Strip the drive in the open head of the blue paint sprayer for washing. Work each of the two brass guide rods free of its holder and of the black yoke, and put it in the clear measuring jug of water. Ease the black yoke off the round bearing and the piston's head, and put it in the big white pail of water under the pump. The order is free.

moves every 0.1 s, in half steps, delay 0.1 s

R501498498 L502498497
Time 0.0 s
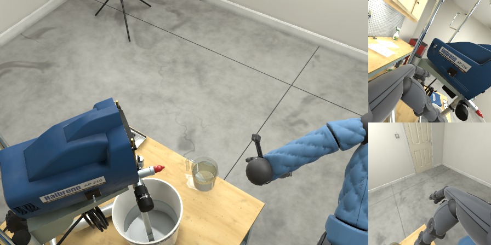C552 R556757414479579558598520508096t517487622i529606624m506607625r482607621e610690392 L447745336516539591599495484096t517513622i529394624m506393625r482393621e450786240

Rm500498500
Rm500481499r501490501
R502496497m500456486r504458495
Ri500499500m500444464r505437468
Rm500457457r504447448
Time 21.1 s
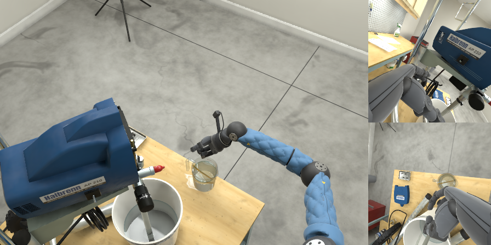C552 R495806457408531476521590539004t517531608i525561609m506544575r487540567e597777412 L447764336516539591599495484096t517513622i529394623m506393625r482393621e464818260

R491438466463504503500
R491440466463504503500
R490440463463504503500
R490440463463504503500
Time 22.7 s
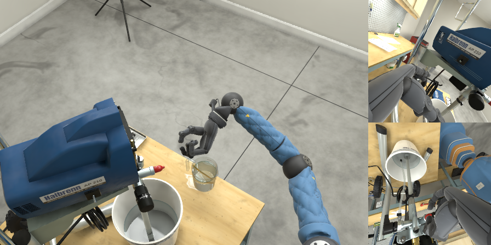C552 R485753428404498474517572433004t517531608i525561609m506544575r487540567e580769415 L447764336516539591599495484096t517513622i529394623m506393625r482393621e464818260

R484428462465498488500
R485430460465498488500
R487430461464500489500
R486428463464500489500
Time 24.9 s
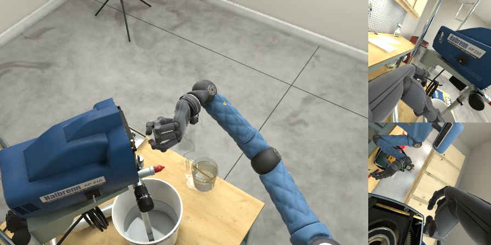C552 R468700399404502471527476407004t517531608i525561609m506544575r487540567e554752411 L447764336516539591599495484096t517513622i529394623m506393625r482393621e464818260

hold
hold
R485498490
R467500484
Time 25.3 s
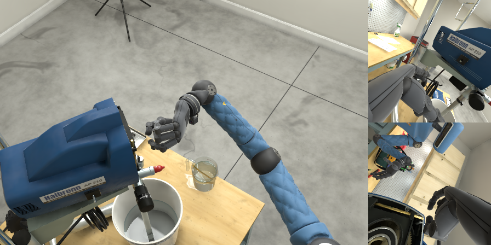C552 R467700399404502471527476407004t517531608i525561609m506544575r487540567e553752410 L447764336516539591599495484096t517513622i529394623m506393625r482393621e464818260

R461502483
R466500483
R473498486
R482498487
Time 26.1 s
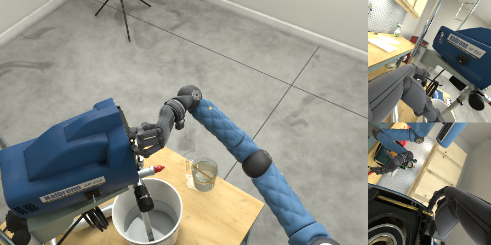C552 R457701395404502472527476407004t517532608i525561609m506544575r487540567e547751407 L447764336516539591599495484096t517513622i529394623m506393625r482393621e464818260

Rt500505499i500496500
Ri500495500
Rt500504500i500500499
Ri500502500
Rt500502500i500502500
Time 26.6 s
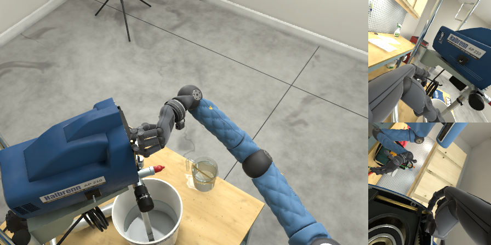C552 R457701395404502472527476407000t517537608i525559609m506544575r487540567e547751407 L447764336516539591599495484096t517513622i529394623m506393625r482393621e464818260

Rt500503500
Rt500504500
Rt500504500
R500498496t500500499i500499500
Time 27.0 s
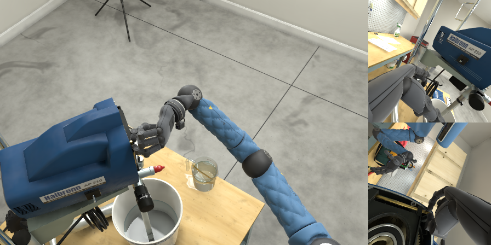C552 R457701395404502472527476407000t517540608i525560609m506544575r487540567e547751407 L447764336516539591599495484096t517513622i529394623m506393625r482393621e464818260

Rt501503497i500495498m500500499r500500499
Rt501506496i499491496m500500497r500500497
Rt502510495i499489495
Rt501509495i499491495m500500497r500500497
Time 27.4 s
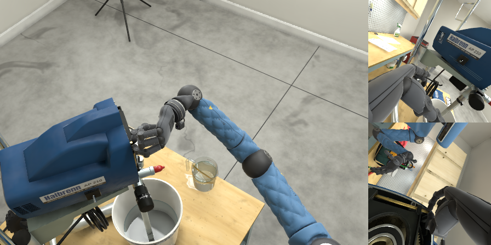C552 R457701395404502472527476407000t517541607i525559608m506544573r487540565e547751407 L447764336516539591599495484096t517513622i529394623m506393625r482393621e464818260

Rt502510495i499490495m500500497r500500497
Rm500500497r500500497
Rm500500497r500500497
Rt503510494i499489494m500500497r500500497
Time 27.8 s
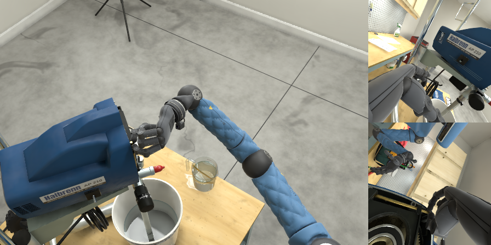C552 R457701395404502472527476407000t516541607i525558609m506544569r487540561e547751407 L447764336516539591599495484096t517513622i529394623m506393625r482393621e464818260

hold
Rm500500497r500501498
hold
hold
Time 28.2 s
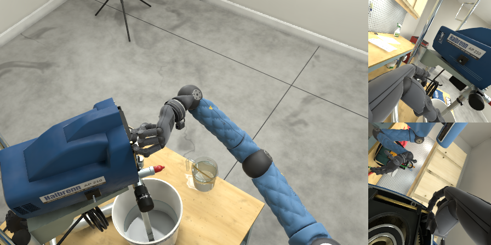C552 R457701395404502472527476407000t516541607i525558609m506544566r487541558e547751407 L447764336516539591599495484096t517513622i529394623m506393625r482393621e464818260

R503494499t504511494m500501498r500501499
R503488502
R505478503t503509495i499491495r500501499
R507470500502500501500t503508495i499492496r500501499
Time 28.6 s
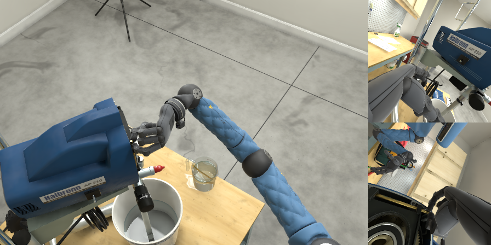C552 R457700396404502472527476407000t516541607i525558609m506545564r487542557e547749407 L446764336516539591599495484096t517513622i529394623m506393625r482393621e464818260

R508456498502502501500t503507496i500493497
R506446499500508500500t503508495i499492496
R507434497498516499500t503510494i499491495
R508424495497522501500t503511494i499490494
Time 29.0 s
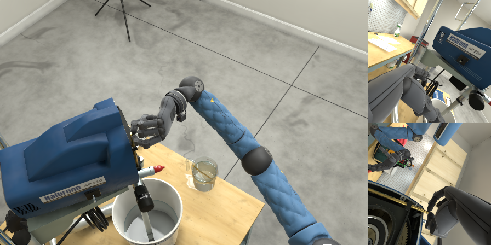C552 R458691397403502476523476406000t517541607i525558609m506545564r486543557e547741406 L447764336516539591599495484096t517513622i529394623m506393625r482393621e464818260

R510418495499530502500
R509416496498534499500
R508418495498536499500
R508422495497534501500
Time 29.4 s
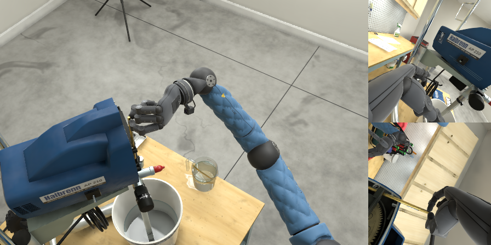C552 R459674398400503498502475403000t517541607i525558609m506545564r486543557e552731405 L447764336516539591599495484096t517513622i529394623m506393625r482393621e465818260

R513434499497528501500
R523448505499522502500
R539474517499514502500
R554500531501508503500
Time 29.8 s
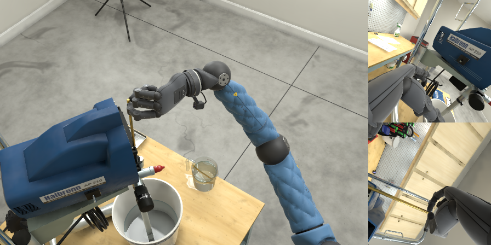C552 R463661399401502517483474405000t517541607i525558609m506545564r486543557e557724404 L446764336516539591599495484096t517513622i529394623m506393625r482393621e465818260

R551536546501510506500
R543564553500514507500
R532580555500516507500t503510494
R527584555501518510500t502507496i499494496
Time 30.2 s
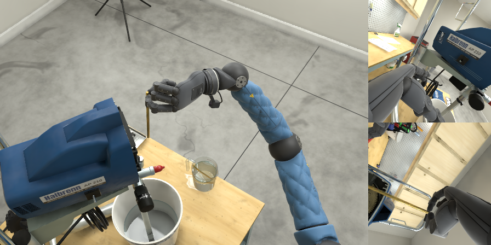C552 R473671410403498526475473407000t517541607i525558609m506545564r486543557e571737412 L447764336516539591599495484096t517513622i529394623m506393625r482393621e464818260

R524588553501518510500t502505497i499495497m500500499
R524588553501518510500
R525586554501518510500
R524586555501518510500
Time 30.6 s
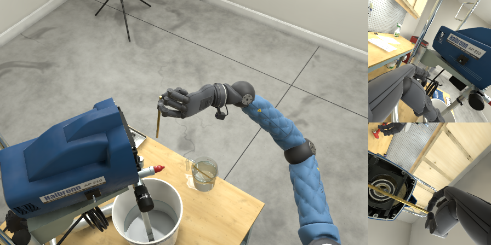C552 R478690423409491539465471411000t517541607i525558609m506545563r486543557e586753416 L447764336516539591599495484096t517513622i529394623m506393625r482393621e464818260

R523588554502518508500t502506497
R523588554502518508500t502505497
R523586554501520510500t502506497
R522588552498522511500t501505497
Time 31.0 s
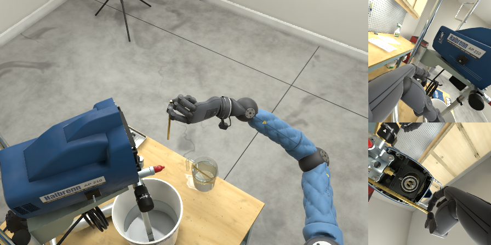C552 R484710436416484552455469416000t518541608i525558609m506545563r486543557e598766414 L447764336516539591599495484096t517513622i529394623m506393625r482393621e464818260

R523590550494524510500t501506497
R524592545487528509500t501507496i499493496m500500501
R526594542486530508500t501509495i499492496
R527594540483532508500t502510494i499491495
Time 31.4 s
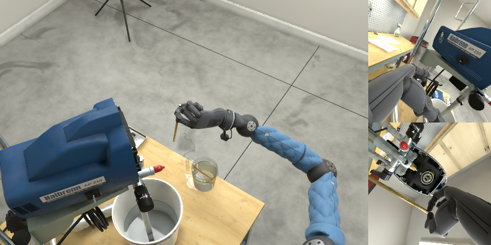C552 R490730448429482568442460429000t518541608i525558609m506545563r486543557e605779410 L447764336516539591599495484096t517513622i529394623m506393625r482393621e464818260

R526594542482532510500t502511494i499490494
R524592541482532510500t503511493
R524594541483532508500t503512493i499489493
R524592541483532508500
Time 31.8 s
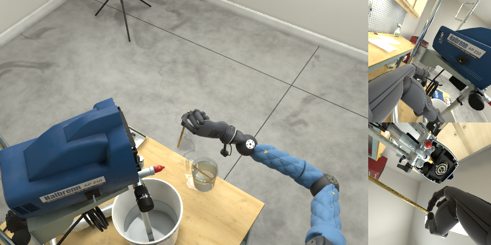C552 R495748457445487583433449447000t517541607i525558609m506545564r486543557e607790405 L447764336516539591599495484096t517513622i529394623m506393625r482393621e464818260

R524590541483532508500e482564468
R523586538482532506500e482550472
R522578533481530500500t502510495i499491495
R519570526478528493500t502509495i499492495
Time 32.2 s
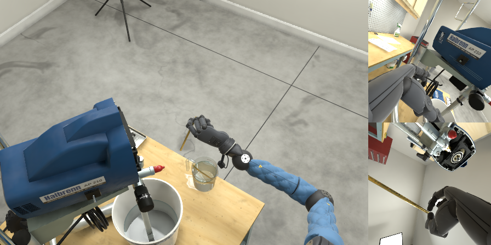C552 R502771468470497595425439475000t517541607i525558609m506545564r486543557e604805397 L447764336516539591599495484096t517513622i529394623m506393625r482393621e464818260

R518564523478528491500t503510494i499491494
R518562521477528488500t503511493i499490494
R516560519476526485500t503512493i499489494
R516560519476526485500
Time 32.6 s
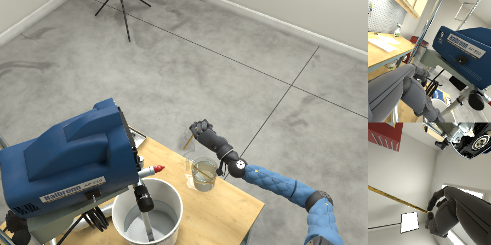C552 R507787474491516598418443501000t517541608i525558609m506545564r486543557e604803399 L447764336516539591599495484096t517513622i529394623m506393625r482393621e464818260

R516560519476526485500
R514562518476526485500
R515560521475526487500e465504507
R515560521475526487500
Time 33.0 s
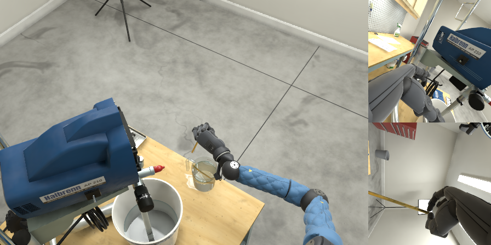C552 R511802479512533594415455527000t516541608i525558609m506545564r486543557e598803400 L447764336516539591599495484096t517513622i529394623m506393625r482393621e464818260

R517560522476526485500
R517560522478526486500
R514560523477526488500
R513556520477524488500
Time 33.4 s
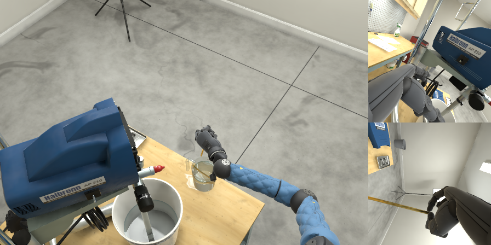C552 R515816484534546582419470550000t516541607i525558610m506545564r486543557e588806400 L447764336516539591599495484096t517513622i529394623m506393625r482393621e464818260

R510534511486514492500
hold
Rt504510494i499490494
Rt503506496i499493496m500500499
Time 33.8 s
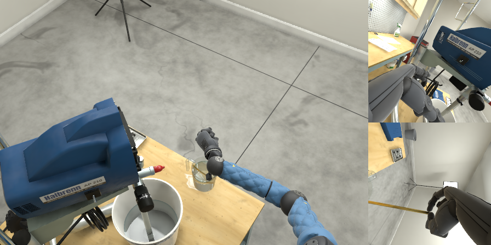C552 R517823487543551574423479560000t516541607i525558610m506545564r486543557e584806400 L447764336516539591599495484096t517513622i529394623m506393625r482393621e464818260

Rt503505497i499495497
hold
R501494498
hold
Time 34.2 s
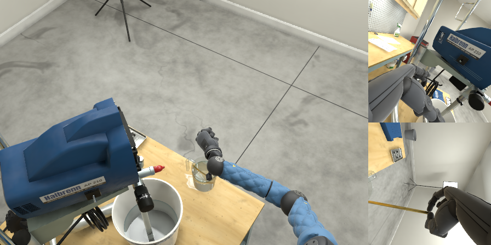C552 R517823487543551574422479560000t518541608i525558610m506545563r486543557e584806400 L447764336516539591599495484096t517513622i529394623m506393625r482393621e464818260

R501494498
hold
hold
R493514489
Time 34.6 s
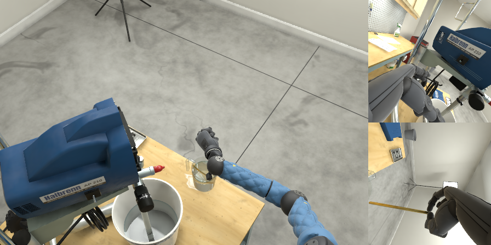C552 R517823487543551574422479560000t518541608i525558610m506545563r486543557e584806400 L447764336516539591599495484096t517513622i529394623m506393625r482393621e464818260

R487532480
R484544476
R486546477
R492556483
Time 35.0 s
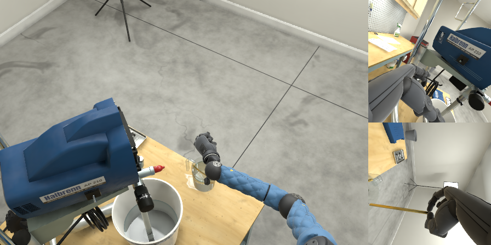C552 R515829484543551574423479560000t518541608i525558610m506545563r486543557e582809397 L447764336516539591599495484096t517513622i529394623m506393625r482393621e464818260

R495566490
R497574493
R499574494e476512485
R500572496500500500500e475510487
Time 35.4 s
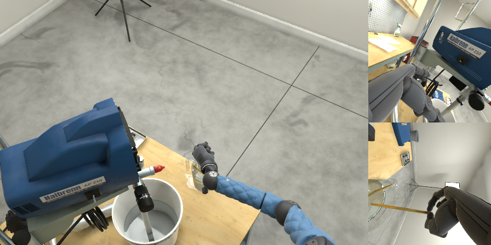C552 R513847482543551574423479560000t518541608i525558610m506545563r486543557e578814393 L447764336516539591599495484096t517513622i529394623m506393625r482393621e464818260

R500564496t501506497i500494496
R500554496t501505497
R499538497t501506497i500493496
R503526499t501505497i500494496
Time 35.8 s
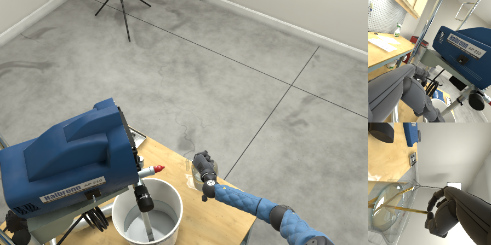C552 R513860482544551574423479560000t518541608i525558609m506545563r486543557e573816390 L447764336516539591599495484096t517513622i529394623m506393625r482393621e464818260

R505518503i500495497
R511510512
R514504518
R518502523
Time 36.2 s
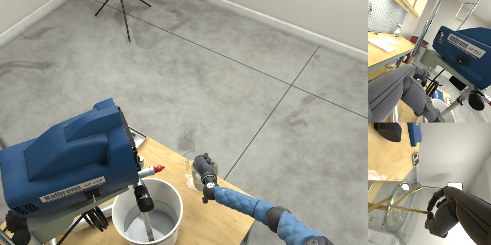C552 R515865484543551574423479560000t518541608i525558609m506545563r486543557e572816390 L447764336516539591599495484096t517513622i529394623m506393625r482393621e464818260

R518500523t501504498i500496498
R512498515t500501499i500499499
Rt500499500i500501500
Rt500498500i500502500
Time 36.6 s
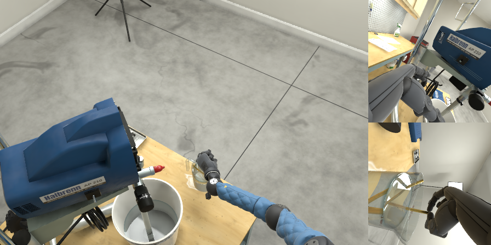C552 R517866488543551574423479560000t518540607i525558609m506545563r486543557e571814391 L447764336516539591599495484096t517513622i529394623m506393625r482393621e464818260

Rt500497500i500503500
Rt500491500i501506500m500499504r500499504
Rt500490501i501506500m500498507r500499505
Rt500492500i501503500m500498508r500499505
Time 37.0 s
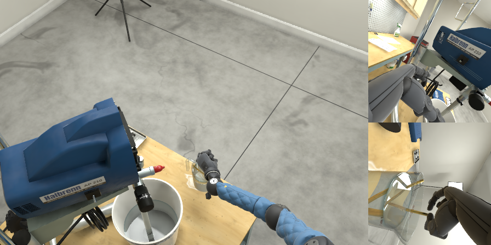C552 R517866488543551574423479560002t518535608i525562609m506544565r487542558e571814391 L447764336516539591599495484096t517513622i529394623m506393625r482393621e464818260

Rm500500507r500499505
Rm500501505r500499505
Rt500499500r500499504
Rm500500502
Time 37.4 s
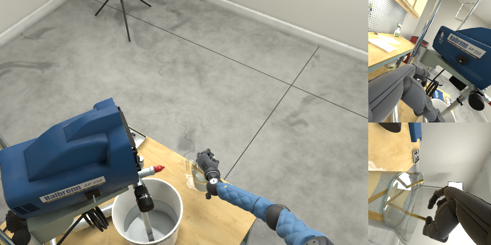C552 R517866488543551574423479560008t518529607i526564609m506544573r487541565e571814391 L447764336516539591599495484096t517513622i529394623m506393625r482393621e464818260

Rm500500501
Rm500500501r500500501
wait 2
R503466499
R503436499
R501414498
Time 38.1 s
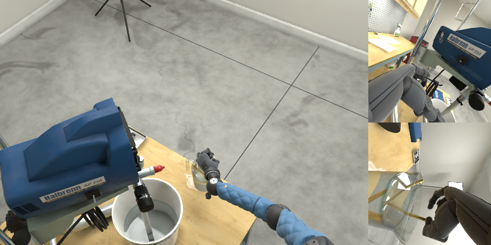C552 R517861488543551574423479560009t518529608i526564609m506544575r487540567e575814392 L446764336516539591599495484096t517513622i529394623m506393625r482393621e464818260

R499404494501500503500
R495398485502496508500e541480521
R490400470500490514500
R484404457500486523500
